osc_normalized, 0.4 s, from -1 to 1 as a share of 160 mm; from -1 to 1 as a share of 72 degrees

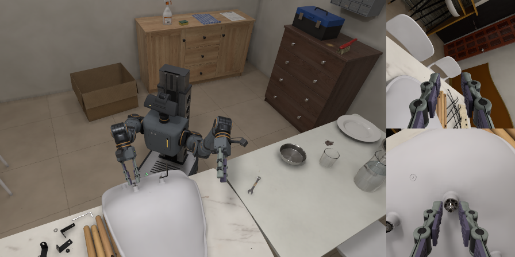R 627 121 152, 51 53 -68, 46 -83 -31, 24. L 600 495 343, 93 27 -25, 33 -33 88, 30. Camera 1198 553 1091, -71 -22 -67, -35 94 6

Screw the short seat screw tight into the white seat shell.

[0.003, 0.000, 0.000, 0.014, 0.014, -0.021, 0.85, 0.000, 0.000, 0.000, 0.000, 0.000, 0.000, 0.43]
